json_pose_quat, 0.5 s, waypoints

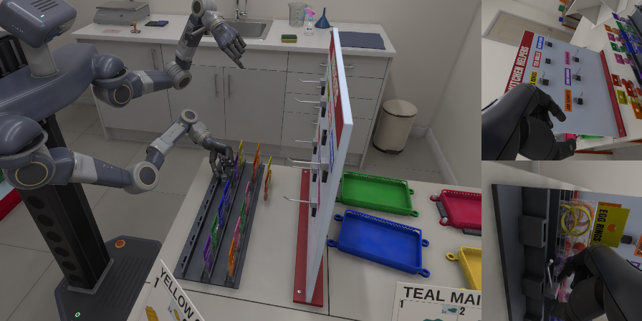R 478 149 51, 26 -77 -59, 94 33 0, 16, tips 15 25 125, 15 69 126, 6 43 74, -10 40 66, -21 39 60. L 500 341 382, 60 0 -80, -29 93 -23, 16, tips 15 -25 124, 15 -69 126, 6 -43 74, -10 -40 66, -21 -39 59. Base. Camera 705 -726 788, -15 78 -60, 98 18 0
{"right": {"position": [0.478, 0.149, 0.051], "rotation": [0.370, 0.515, 0.727, -0.264], "gripper": 0.016, "thumb": [0.015, 0.025, 0.125], "index": [0.015, 0.069, 0.126], "middle": [0.006, 0.043, 0.074], "ring": [-0.010, 0.040, 0.066], "little": [-0.021, 0.039, 0.060]}, "left": {"position": [0.500, 0.341, 0.382], "rotation": [0.311, -0.178, 0.932, -0.062], "gripper": 0.016, "thumb": [0.015, -0.025, 0.124], "index": [0.015, -0.069, 0.126], "middle": [0.006, -0.043, 0.074], "ring": [-0.010, -0.040, 0.066], "little": [-0.021, -0.039, 0.059]}, "base": [0.000, 0.000, 0.000]}

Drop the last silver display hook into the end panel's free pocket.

{"right": {"position": [0.478, 0.148, 0.048], "gripper": 0.008, "thumb": [0.015, 0.030, 0.125], "index": [0.015, 0.063, 0.126], "ring": [-0.010, 0.040, 0.065], "little": [-0.021, 0.040, 0.059]}, "left": {"thumb": [0.016, -0.025, 0.124], "index": [0.016, -0.068, 0.125], "middle": [0.006, -0.043, 0.075], "little": [-0.022, -0.039, 0.059]}}
